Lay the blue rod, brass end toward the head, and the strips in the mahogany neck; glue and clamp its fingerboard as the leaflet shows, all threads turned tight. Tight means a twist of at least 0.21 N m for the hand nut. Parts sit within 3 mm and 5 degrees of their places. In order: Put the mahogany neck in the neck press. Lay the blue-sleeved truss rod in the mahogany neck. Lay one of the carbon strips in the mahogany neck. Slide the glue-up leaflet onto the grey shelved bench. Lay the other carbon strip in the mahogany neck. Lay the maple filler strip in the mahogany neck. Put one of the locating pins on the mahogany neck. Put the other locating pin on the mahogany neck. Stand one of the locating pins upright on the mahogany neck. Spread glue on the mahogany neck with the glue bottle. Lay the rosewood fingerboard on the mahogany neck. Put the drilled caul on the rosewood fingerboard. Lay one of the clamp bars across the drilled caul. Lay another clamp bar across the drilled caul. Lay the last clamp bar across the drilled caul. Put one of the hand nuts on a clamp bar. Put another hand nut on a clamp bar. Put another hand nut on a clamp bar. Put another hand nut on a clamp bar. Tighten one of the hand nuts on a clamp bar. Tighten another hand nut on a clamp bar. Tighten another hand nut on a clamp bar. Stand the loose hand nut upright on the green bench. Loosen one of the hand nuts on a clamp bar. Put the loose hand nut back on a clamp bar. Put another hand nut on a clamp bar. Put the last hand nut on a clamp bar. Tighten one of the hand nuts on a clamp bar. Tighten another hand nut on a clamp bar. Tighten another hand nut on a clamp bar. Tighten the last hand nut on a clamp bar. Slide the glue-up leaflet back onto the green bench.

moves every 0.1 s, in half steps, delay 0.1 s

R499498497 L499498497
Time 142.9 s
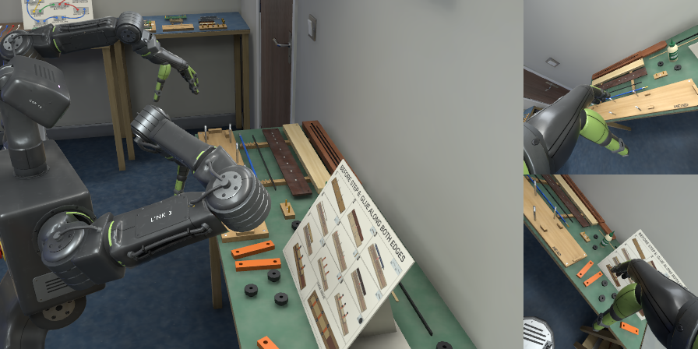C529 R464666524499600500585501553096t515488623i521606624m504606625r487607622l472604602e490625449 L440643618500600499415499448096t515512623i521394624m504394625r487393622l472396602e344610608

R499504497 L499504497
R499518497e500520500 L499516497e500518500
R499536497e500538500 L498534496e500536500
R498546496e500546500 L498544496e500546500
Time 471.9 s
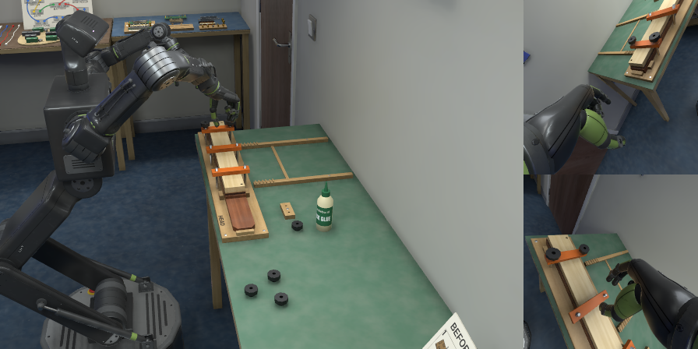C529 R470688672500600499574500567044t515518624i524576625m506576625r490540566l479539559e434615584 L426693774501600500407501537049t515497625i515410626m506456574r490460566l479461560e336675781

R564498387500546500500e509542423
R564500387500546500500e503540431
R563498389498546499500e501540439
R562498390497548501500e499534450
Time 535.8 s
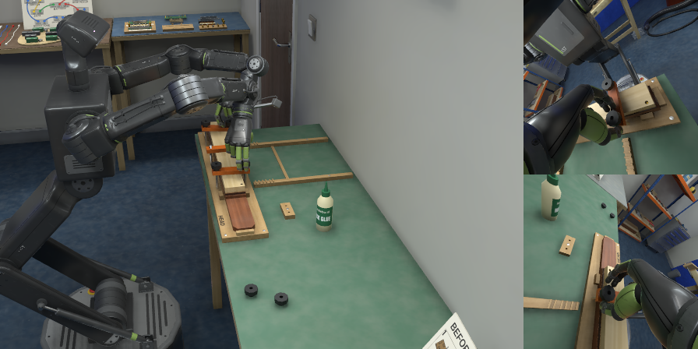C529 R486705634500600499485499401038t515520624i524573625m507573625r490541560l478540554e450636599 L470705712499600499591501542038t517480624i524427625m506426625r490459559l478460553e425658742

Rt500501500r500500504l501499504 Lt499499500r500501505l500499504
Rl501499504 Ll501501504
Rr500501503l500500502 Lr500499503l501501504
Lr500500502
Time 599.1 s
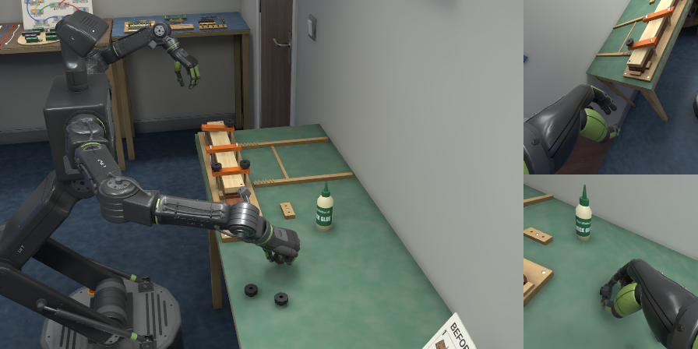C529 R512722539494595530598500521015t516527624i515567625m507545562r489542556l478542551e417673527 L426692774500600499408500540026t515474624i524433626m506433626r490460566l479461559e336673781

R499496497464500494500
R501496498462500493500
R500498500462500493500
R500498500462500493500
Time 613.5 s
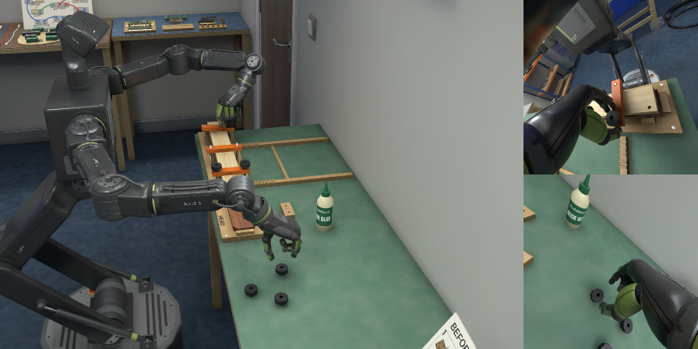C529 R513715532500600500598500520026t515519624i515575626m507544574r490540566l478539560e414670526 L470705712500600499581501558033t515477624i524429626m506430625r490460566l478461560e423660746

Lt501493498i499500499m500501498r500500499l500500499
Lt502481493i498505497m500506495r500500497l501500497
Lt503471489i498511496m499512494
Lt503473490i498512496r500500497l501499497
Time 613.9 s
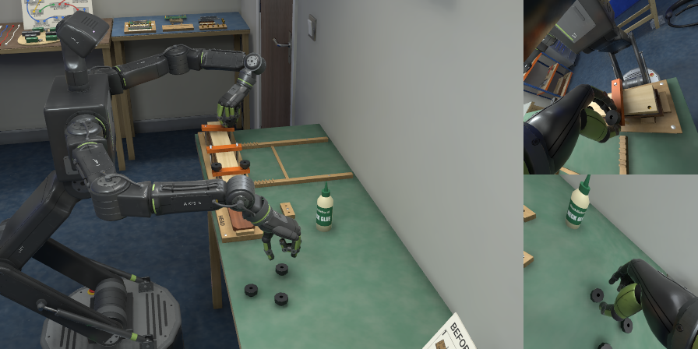C529 R513715532500600500598500520026t515519624i515575626m507544574r490540566l478539560e414670526 L470705712500600499581500559025t515473624i524434625m506433625r490460565l479461558e423660746

Lt502480494i499510497m500511497r500500497l501500498
L496496500500496500500t502477493i498512497m500512496r500500497l500500498
L496496500500478500500t502474491i498513496m500513495r500500497l500500498
L496498502500458500500t503472490m500513495r500500497l500500498
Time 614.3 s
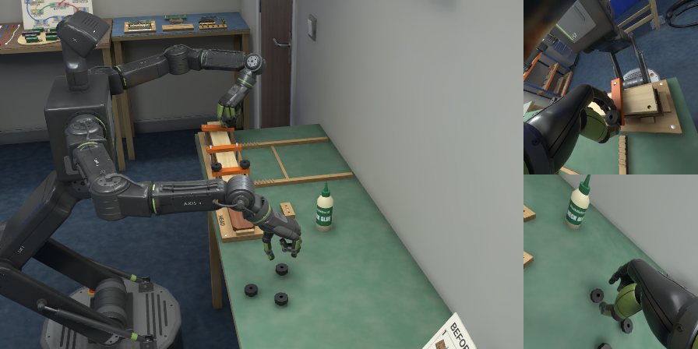C529 R513715532500600500598500520026t515519624i515575626m507544574r490540566l478539560e414670526 L470705712500600500580500560024t515473624i524434625m506434625r490460561l479460555e422660746

L496498502500448500500l500499498e471498538
L497498501498446499500t502479494i499509498m500509497r500499498l500499498
L497498501498448499500t503477492m500510496
L497498501498448499500t502479494r499499498l500499499
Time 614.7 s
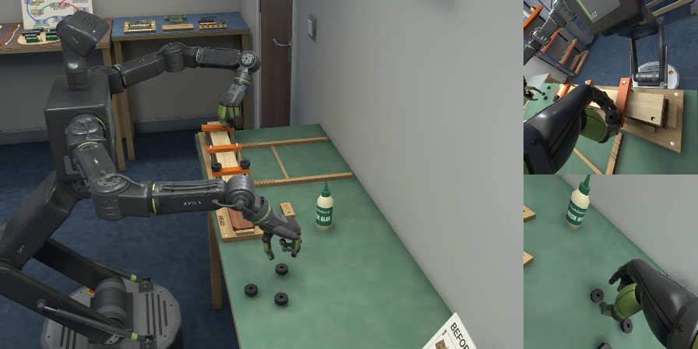C529 R513715532500600500598500520026t515519624i515575626m507544574r490540566l478539560e414670526 L470705712500600500555500584024t514473624i524435625m506434625r491460558l479460552e417660754

L497498501500448500500t502480494i498508498m500509497r499499499l500499499e466494535
L497498501500452500500t503479493i498509497m499510496
L497498501498472499500r500498499
L497498501498490499500
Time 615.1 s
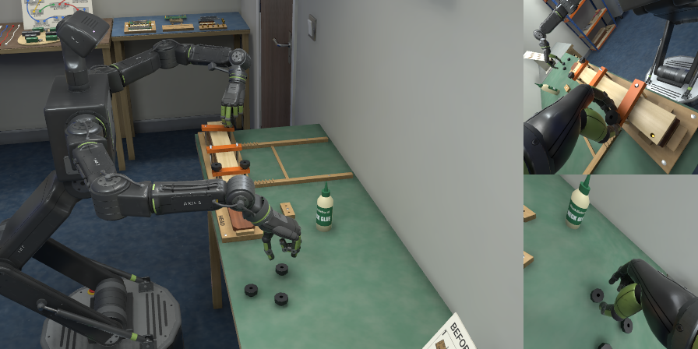C529 R513715532500600500598500520026t515519624i515575626m507544574r490540566l478539560e414670526 L470705712500600500520500598024t514473624i524435625m506434625r490459557l478458551e409659762

Lt503480494i499508498m500509497
hold
hold
L497498501500452500500t502479493
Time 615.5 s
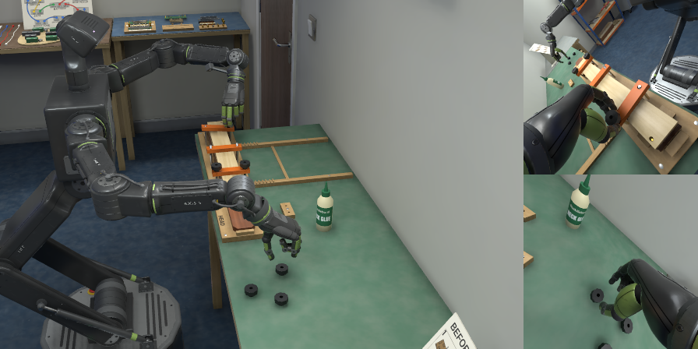C529 R513715532500600500598500520026t515519624i515575626m507544574r490540566l478539560e414670526 L470705712500600500515500599024t515473624i524435625m506434625r490457556l478458551e408659763

L497498501501404498500t502480494e433482550
L496498502499396497500m500508497
L496498502498406499500t501484496i499506498m500507498e445462527
L499498502498414499500m500508497e456448513
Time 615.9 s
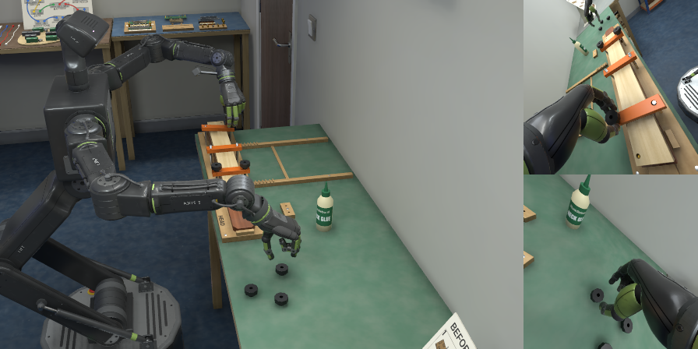C529 R513714532500600500598500520026t515519624i515575626m507544574r490540566l478539560e414670526 L470705712500600500456500590024t514473624i524434625m506434625r490457556l478458551e398656770

L499498502498422499500t502485496
L499496502500426500500m500507497
L499498502500428500500
L497498501500428500500t502486497e505476489
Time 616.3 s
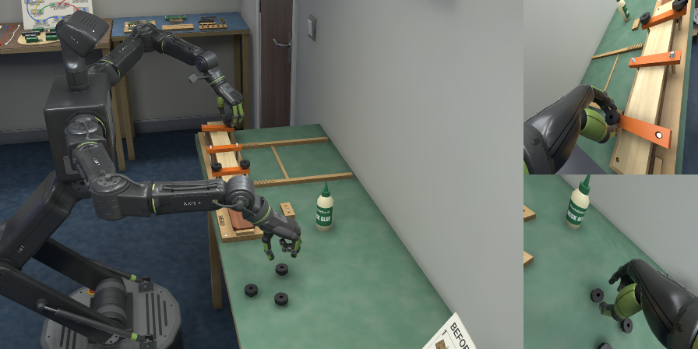C529 R513715532500600500598500520026t515519624i515575626m507544574r490540566l478539560e414670526 L470705712499600500414499550024t514473624i524434625m506434625r490457556l478458551e391646771

L497498501500426500500t502491498i499503499m500505499e516504493
L499498502501424498500t502490497i499504499m500506498e530518490
L499498502500414500500t503488497i499505499m500507498
L499498502500400500500t502487497i499507499
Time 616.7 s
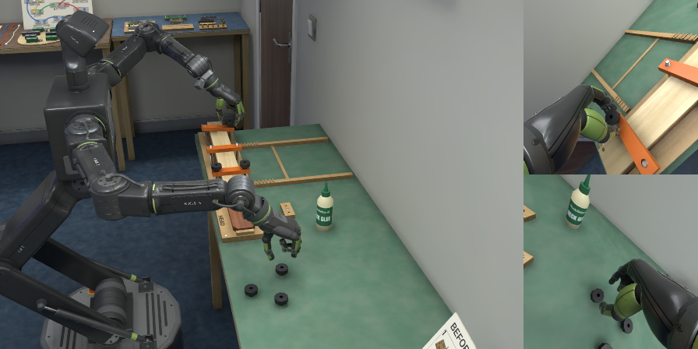C529 R513715532500600500598500520026t515519624i515575626m507544574r490540566l478539560e414670526 L470705712499600500400499498025t515473624i524434625m506433625r490457556l478458551e394645769

L499498502500390500500e568462429
L499498502500384500500
L499498502500382500500i499506498
L498498503500382500500e568494415
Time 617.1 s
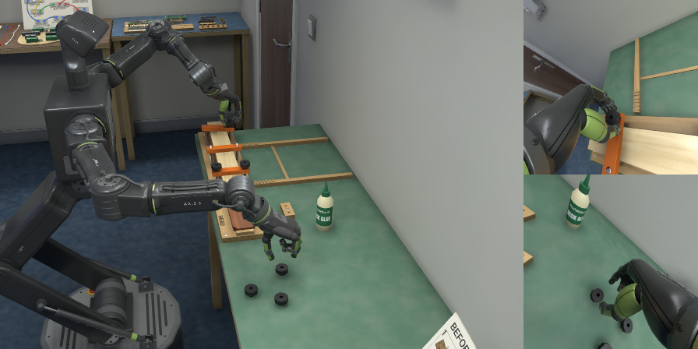C529 R513715532500600500598500520026t515519624i515575626m507544574r490540566l478539560e414670526 L470705712499600500434499425024t515473624i524434625m506434625r490457556l478458551e407639756

L498498503500382500500e557488410
L496498502500380500500i499505499e545482410
L496498502500412500500t501493499i499502500m500503499e529484431
L497498501499460502500t500501500i500499500m500499500
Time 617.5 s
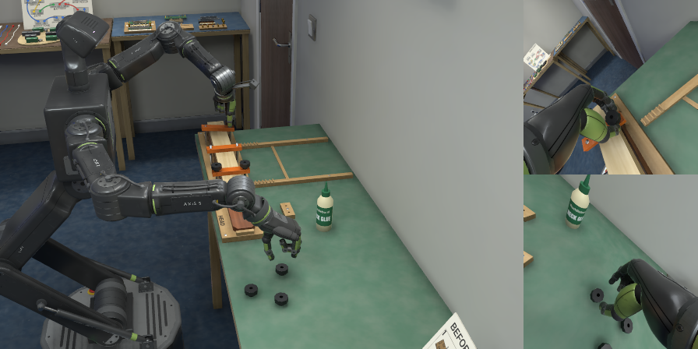C529 R513715532500600500598500520026t515519624i515575626m507544574r490540566l478539560e414670526 L470705712500600500513500401025t515473624i524434625m506434625r490457556l478458551e419637739

L496498502499490502500t500503500i500498500m500498500
Lt500504500i500496500m500496500
Lt500505500i500494500m500495500r500501502l500501502
Lr500501504l500501503
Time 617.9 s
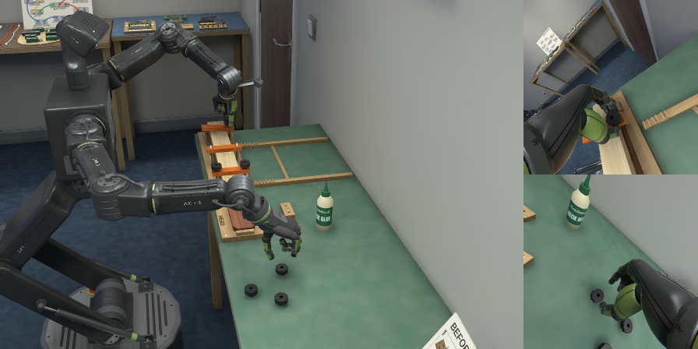C529 R513715532500600500598500520026t515519624i515575626m507544574r490540566l478539560e414670526 L470705712499600500522500402032t514477625i524431625m506430625r490457556l478458551e421636735

Lt501502500r500503505l501503504
L499498502r500501506l501501505
Lt500499500r500500504l500500503
Li499500500r500500504l500500503
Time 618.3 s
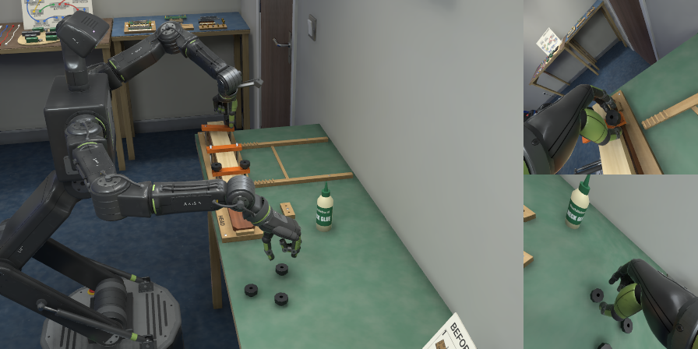C529 R513715532500600500598500520026t515519624i515575626m507544574r490540566l478539560e414670526 L470705712499600500522500402038t515480625i524427625m506427625r490460562l479461556e421636735

Lr500500502
Lr500500502
Lr500500501l500500501
L497492501
L496484502t500498500i500501500m500501500
L496478502500506500500t500494500i500505500m500505500
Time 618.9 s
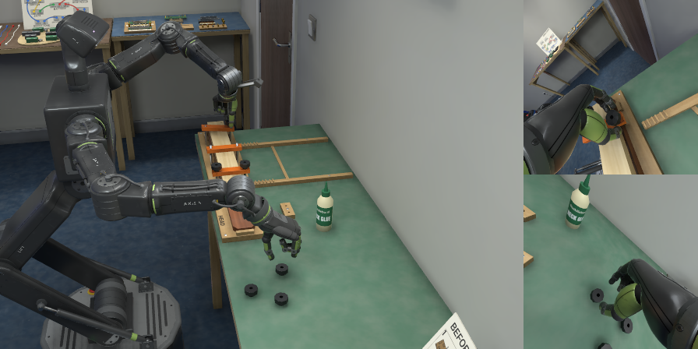C529 R513715532500600500598500520026t515519624i515575626m507544574r490540566l478539560e414670526 L470705712499600500522500402037t515479625i523427625m506427625r490460566l478461559e421636735

L496476502500514500500
L488480500500514500500t500495500i500505500m500505500
L476486497t500495500i500505500m500505500
L467492496t500495500i500505500m500505500
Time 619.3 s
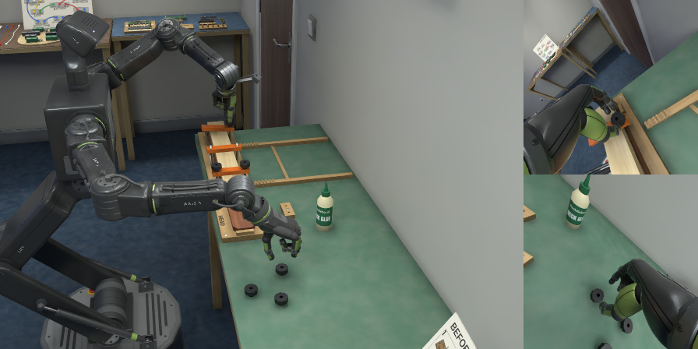C529 R513715532500600500598500520026t515519624i515575626m507544574r490540566l478539560e414670526 L469700712499600500515500401026t515473625i523432625m506432625r490460566l478461559e419633736

L461498494t500496500i500505500m500505500e485480505
L457502494t500495500i500505500m500505500e483470497
L457504494t500495500i500505500m500505500e483472497
L463508495t500495500i500505500m500505500
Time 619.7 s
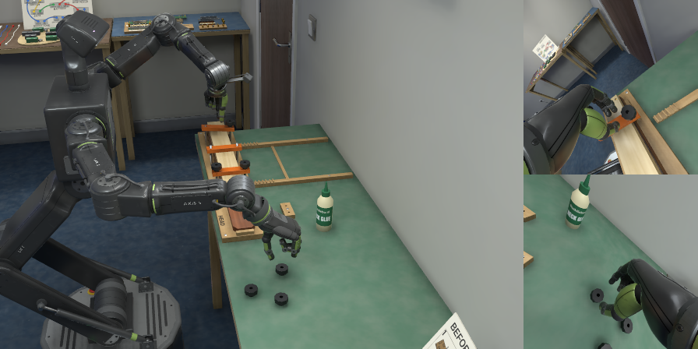C529 R513715532500600500598500520026t515519624i515575626m507544574r490540566l478539560e414670526 L461700710499600500514500401014t515468625i523438625m506439626r490460566l478461559e416629737

L469512497t500495500i500505500m500506500
L479514499t500495500i500505500m500506500
L488516500498500499500t500495500i500506500m500506500
L494514501t500497500i500503500m500501500
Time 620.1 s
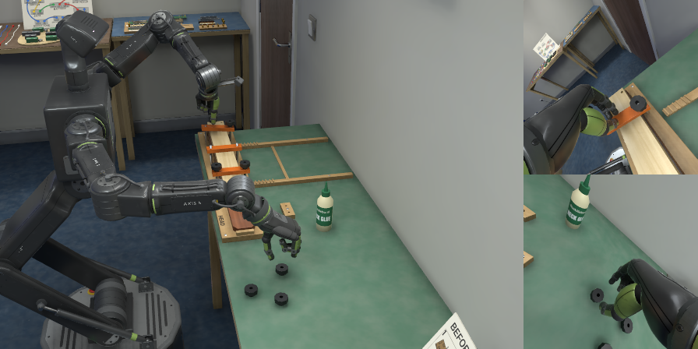C529 R513715532500600500598500520026t515519624i515575626m507544574r490540566l478539560e414670526 L455703709499600500514500401002t515462625i524444626m506446626r490460566l478461559e414628738

L496510502t500494498i500504499m500503498l501500500
L497510501t501489496i499505498m500506497r500500497l501500498
L497510501t501485494i498507497m499508496
L497508501t500495499i499502499m499503499r500500497l501500497
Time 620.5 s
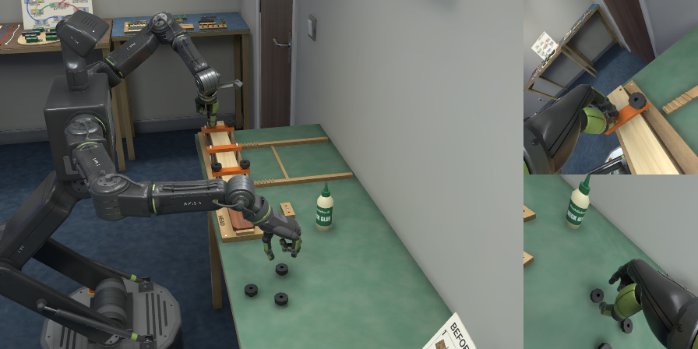C529 R513715532500600500598500520026t515519624i515575626m507544574r490540566l478539560e414670526 L455706709499600500514500401000t515457624i524448625m507449625r490460565l479461559e415629738

L499506502t500497499r500500497
Lt501492497i499504498m500504498l500500498
Lt502487495i499506498m500507497r500500497l500500498
Ll500500498
